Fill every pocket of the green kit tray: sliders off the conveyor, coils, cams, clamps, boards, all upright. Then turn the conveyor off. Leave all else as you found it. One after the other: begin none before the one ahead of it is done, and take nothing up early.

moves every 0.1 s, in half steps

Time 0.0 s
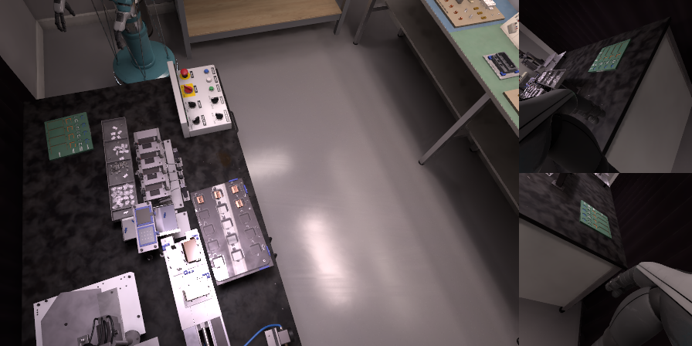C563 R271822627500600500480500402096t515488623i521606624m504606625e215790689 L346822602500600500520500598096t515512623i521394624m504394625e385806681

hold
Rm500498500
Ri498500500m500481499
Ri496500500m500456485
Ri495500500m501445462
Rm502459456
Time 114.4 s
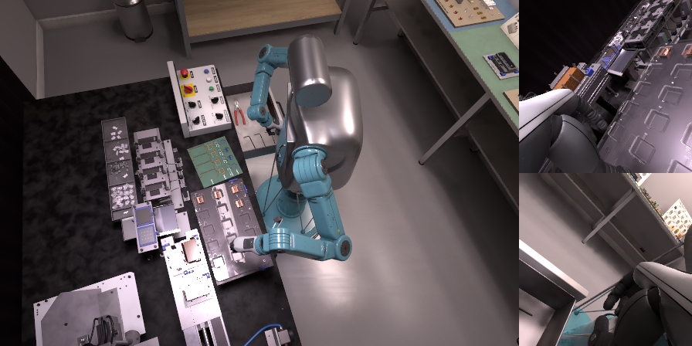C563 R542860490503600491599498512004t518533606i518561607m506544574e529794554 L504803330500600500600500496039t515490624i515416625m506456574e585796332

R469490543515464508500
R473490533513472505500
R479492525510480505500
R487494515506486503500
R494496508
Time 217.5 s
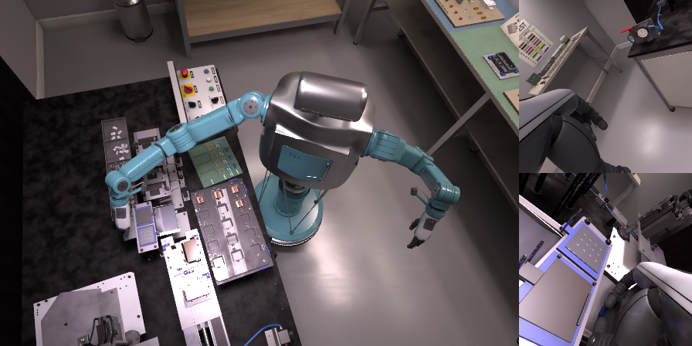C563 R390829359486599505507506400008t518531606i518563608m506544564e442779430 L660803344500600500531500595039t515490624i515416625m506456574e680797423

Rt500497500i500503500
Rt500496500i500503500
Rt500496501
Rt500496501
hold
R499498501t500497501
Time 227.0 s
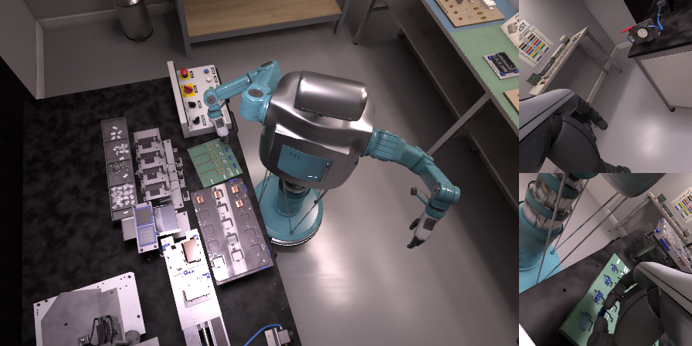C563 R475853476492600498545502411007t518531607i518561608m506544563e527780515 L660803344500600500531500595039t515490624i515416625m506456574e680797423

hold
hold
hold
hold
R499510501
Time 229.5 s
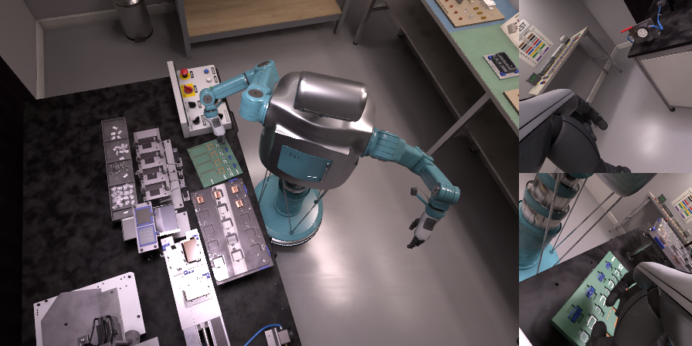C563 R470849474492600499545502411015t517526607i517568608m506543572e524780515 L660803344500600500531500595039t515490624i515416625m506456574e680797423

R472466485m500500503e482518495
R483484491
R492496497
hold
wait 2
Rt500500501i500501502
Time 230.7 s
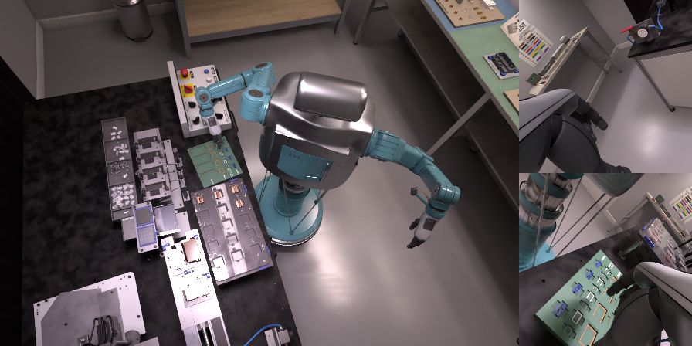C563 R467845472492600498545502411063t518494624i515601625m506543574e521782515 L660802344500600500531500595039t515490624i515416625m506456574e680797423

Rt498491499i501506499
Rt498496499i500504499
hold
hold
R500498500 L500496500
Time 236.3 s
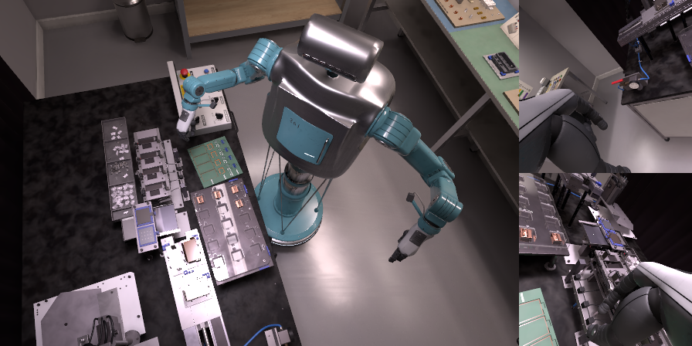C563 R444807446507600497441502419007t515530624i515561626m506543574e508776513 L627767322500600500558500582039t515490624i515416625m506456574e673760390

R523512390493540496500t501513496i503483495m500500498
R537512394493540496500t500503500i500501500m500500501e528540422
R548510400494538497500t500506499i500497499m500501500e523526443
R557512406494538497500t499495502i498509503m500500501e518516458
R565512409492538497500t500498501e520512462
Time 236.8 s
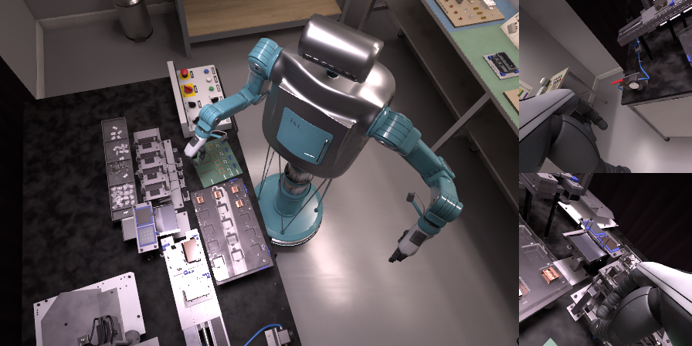C563 R455810421509599489419501442000t515536623i516555624m506544574e513785495 L627767322500600500558500582039t515490624i515416625m506456574e673760390

R571514415492538497500i499505501e521512461
R569516422493536498500e515510461
R563518433493532498500e508508465
R547520451494524500500e499504476
R531524471497516500500e495502489
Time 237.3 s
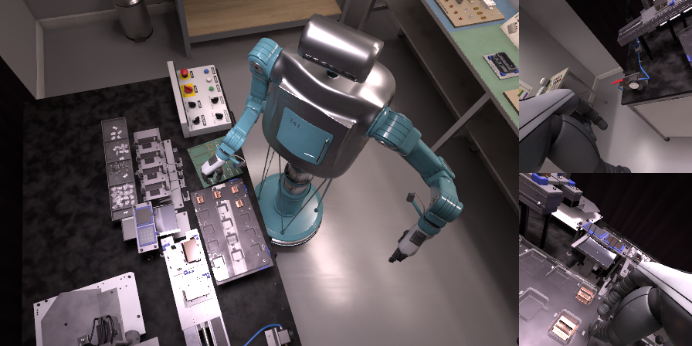C563 R472815401506598481405499470003t515533624i516560625m506543574e516787485 L627767322500600500558500582039t515490624i515416625m506456574e673760390

R513516488e494500497
R503506497499502499500
hold
hold
hold
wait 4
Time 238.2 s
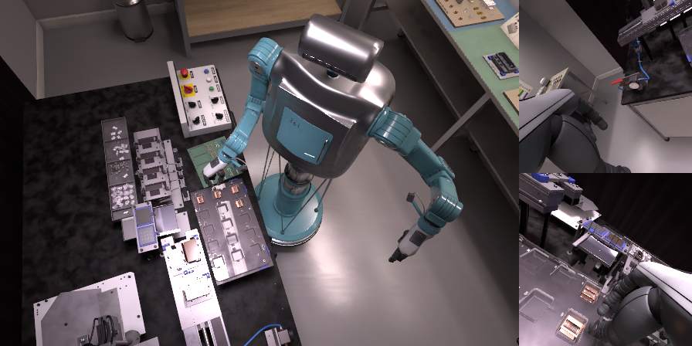C563 R473816400506598480404500472003t515533624i516560625m506543574e515787485 L627767322500600500558500582039t515490624i515416625m506456574e673760390

R505510490e487502495
R508520479500502500500e476502489
R509530472500506500500e474500484
R509536472500506500500e475500482
R506534480500504500500e479500489
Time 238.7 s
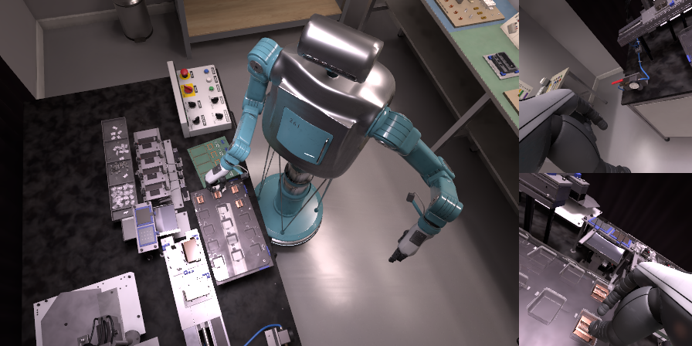C563 R475822395505598480403500475003t515533624i516560625m506543574e510787482 L627767322500600500558500582039t515490624i515416625m506456574e673760390

R503528492e483498497
R500522497e484496501
R500516500e486498502
R500512500e490500501
R500508500e497500500
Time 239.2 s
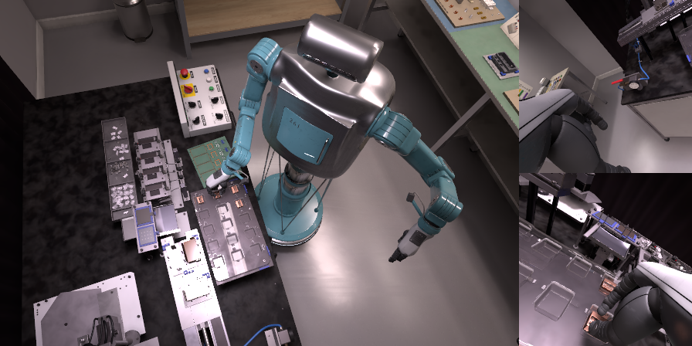C563 R476828394505598480403500476003t515533624i516560625m506543574e507787482 L627767322500600500558500582039t515490624i515416625m506456574e673760390

Re500498500
hold
hold
Rt499499500
Rt499504500i500497500
hold
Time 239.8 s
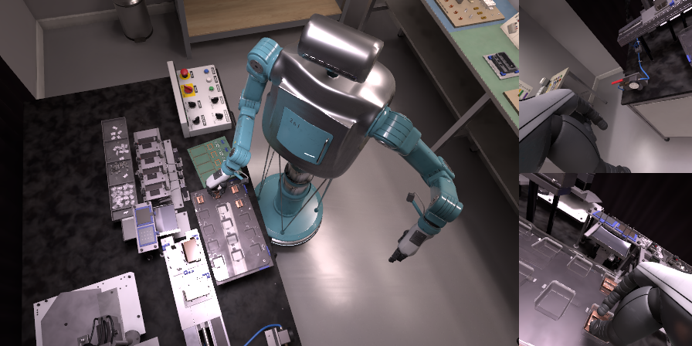C563 R476828393505598480403500476001t515535624i516559625m506543574e507787482 L627767322500600500558500582039t515490624i515416625m506456574e673760390

Rt500504500i501496500
Rt500504500i500496500
Rt500504500i500501500
Rt500502499i500497499
Rt501505498i501494498m500500497
Ri501494498
Rm500500497
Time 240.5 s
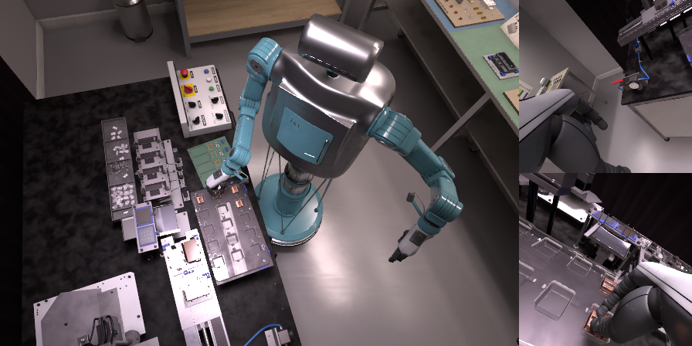C563 R475828394505598480403500476000t515538624i516557625m506543572e507787482 L627767322500600500558500582039t515490624i515416625m506456574e673760390

Rm500500497
Rm500500497
hold
Rm500500497
R500500500
R500496500
R500488500m500501498
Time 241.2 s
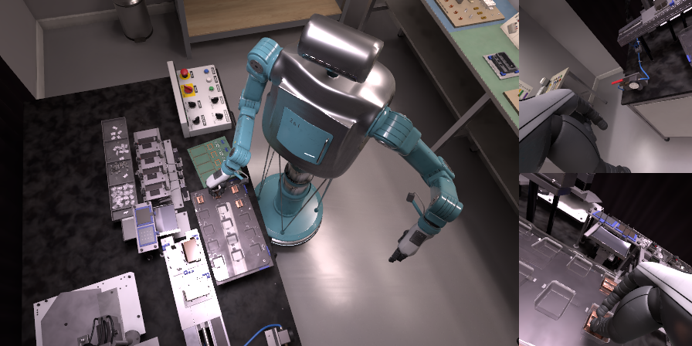C563 R476828394505598480403500476000t515538624i516557625m507544567e507787482 L627767322500600500558500582039t515490624i515416625m506456574e673760390

R500480500t501504499i501495499m500501499
R500472500t500503499i500497499
R500464500m500500501
R500462511m500499502
R502468537
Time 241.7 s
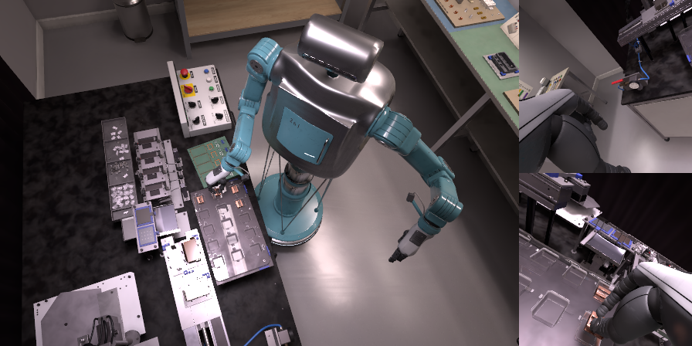C563 R476820394505598480403500476000t515537624i516557625m507544567e506787482 L627767322500600500558500582039t515490624i515416625m506456574e673760390

R501484568e496486566
R501504592e498476595
R504522603e506464609
R505536605e511454611
R503550599e510446601
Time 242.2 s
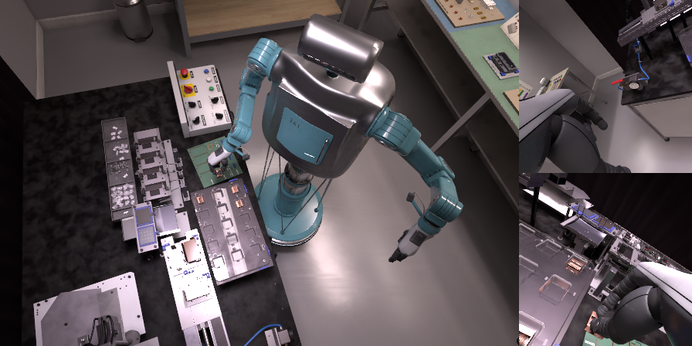C563 R476822418505598480403500475000t515537624i516557625m507543567e507779507 L627767322499600500558500582039t515490624i515416625m506456574e673760390

R503562591500498500500
R502574575500490500500
R503582555501482501500
R499576534501480501500
R499560517500486500500
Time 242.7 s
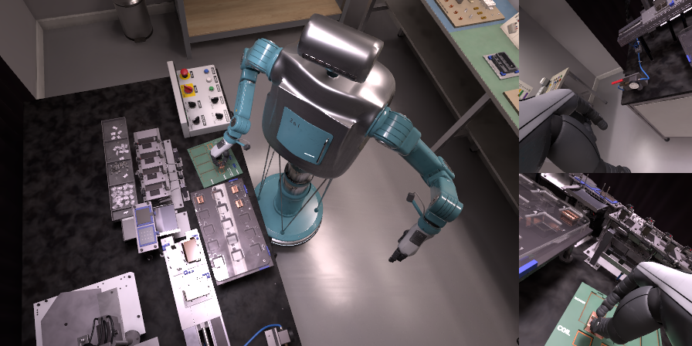C563 R477840435506598481406500467000t515537624i516557625m507543567e507769522 L627767322499600500558500582039t515490624i515416625m506456574e673760390

R500538506501492499500
hold
hold
R500500500
hold
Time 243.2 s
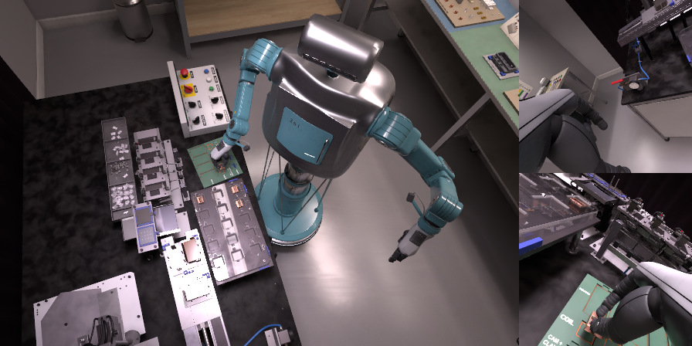C563 R477846436508598482408500462000t515537624i516557625m507543567e507769521 L627767322500600500558500582039t515490624i515416625m506456574e673760390

R500506500497500500500e496498501
R500514500493500498500
R500520500492500497500
R501522501494500497500
R501518501
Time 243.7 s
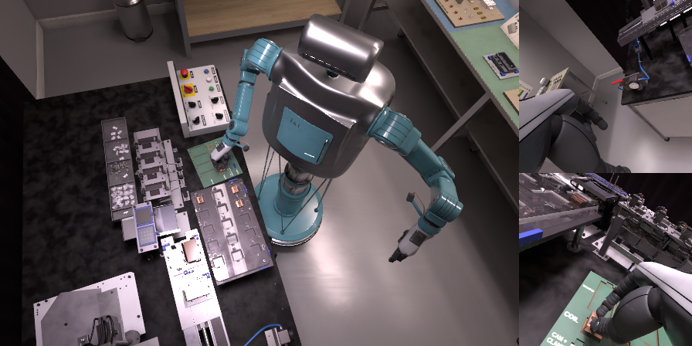C563 R477851436510597477408500462000t515537624i516557625m507543567e507770521 L627767322500600500558500582039t515490624i515416625m506456574e673760390

R500514500499500499500
R500512500
R500512500
hold
R500502500
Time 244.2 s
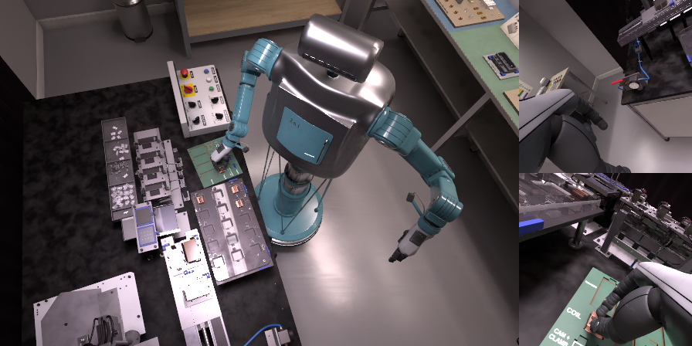C563 R477853436510597477408500462000t515537624i516557625m507543567e508771519 L627767322500600500558500582039t515490624i515416625m506456574e673760390

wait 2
Rt500502499m500500501
R500500500501498501500t500498500i500501500m500500502
R500496500t500494500i499506500
R500492500t500492500i499507500m500500502
R500484500m500500502
R499474499t500501500i500499500m500500502
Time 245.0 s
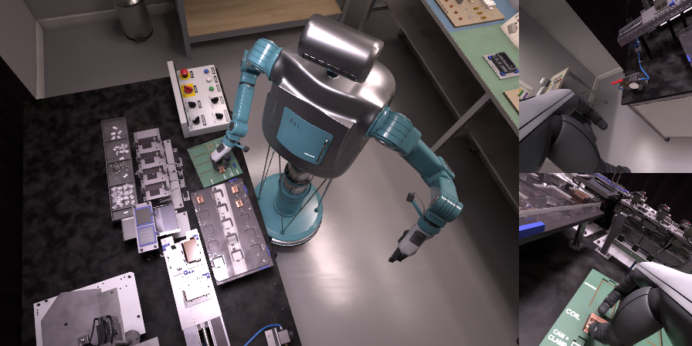C563 R477851436510597477408500461008t515530624i515563625m507543570e507770520 L627767322500600500558500582039t515490624i515416625m506456574e673760390

R495464491500502500500m500500502
R489454480m499500502
R481444460503504500500m499500502e468504486
R472438444503506500500m500500502e461516470
R467438432501506501500e462524456
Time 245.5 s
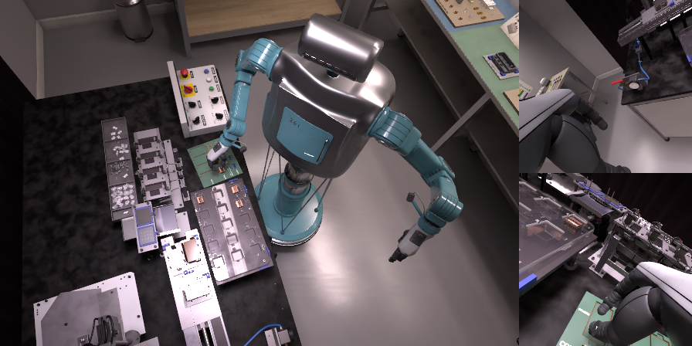C563 R473838428509597478407500464004t515533624i516561625m506543573e501771518 L627767322500600500558500582039t515490624i515416625m506456574e673760390

R465438428501504501500e465530445
R464438427503504500500e467532435
R464440427503506500500e467530427
R463444422501506501500e467528418
R463448422501506501500
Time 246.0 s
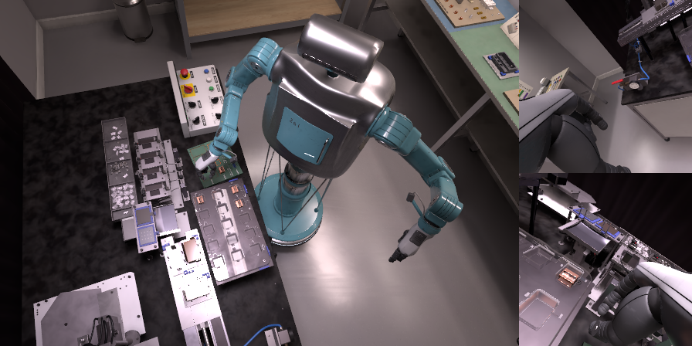C563 R463822409507598479405500468004t515533624i516560625m507543574e492778500 L627767322500600500558500582039t515490624i515416625m506456574e673760390

R465454428
R468464437501504501500
R477486453
R487504471500502500500
R493508487
